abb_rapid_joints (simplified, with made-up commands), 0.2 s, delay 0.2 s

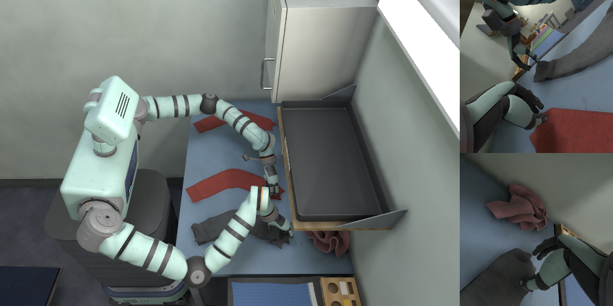R joints 68 31 -34 86 71 -127 111, 633 -146 53, -9 4 -99, 90 -42 -10, 45, tips 13 10 104, 18 67 105, 3 68 105. L joints 83 42 -67 74 116 -53 -19, 623 31 36, 5 -13 -99, -33 93 -14, 9, tips 13 -29 104, 18 -50 105, 3 -50 105. Torso joints 166. Base. Camera 485 -621 1072, -2 63 -77, 100 0 -2
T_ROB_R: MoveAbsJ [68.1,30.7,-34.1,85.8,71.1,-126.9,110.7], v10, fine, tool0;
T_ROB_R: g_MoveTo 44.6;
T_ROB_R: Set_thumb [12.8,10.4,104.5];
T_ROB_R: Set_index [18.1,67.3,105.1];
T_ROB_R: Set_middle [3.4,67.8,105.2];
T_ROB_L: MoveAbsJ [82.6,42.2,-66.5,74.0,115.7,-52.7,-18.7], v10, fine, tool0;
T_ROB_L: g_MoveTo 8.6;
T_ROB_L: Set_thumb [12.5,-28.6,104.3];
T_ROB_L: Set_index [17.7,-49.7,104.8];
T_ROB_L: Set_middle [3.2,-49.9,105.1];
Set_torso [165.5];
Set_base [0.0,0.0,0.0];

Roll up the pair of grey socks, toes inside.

T_ROB_R: MoveAbsJ [74.3,29.5,-30.6,69.6,76.2,-122.9,100.3], v400, fine, tool0;
T_ROB_R: g_MoveTo 33.2;
T_ROB_R: Set_thumb [12.6,17.0,104.6];
T_ROB_R: Set_index [17.9,61.2,105.0];
T_ROB_R: Set_middle [3.4,62.5,105.5];
T_ROB_L: MoveAbsJ [82.6,42.3,-66.5,74.2,115.7,-52.7,-18.7], v10, fine, tool0;
T_ROB_L: g_MoveTo 9.1;
T_ROB_L: Set_thumb [12.6,-28.4,104.4];
T_ROB_L: Set_index [17.7,-49.8,104.8];
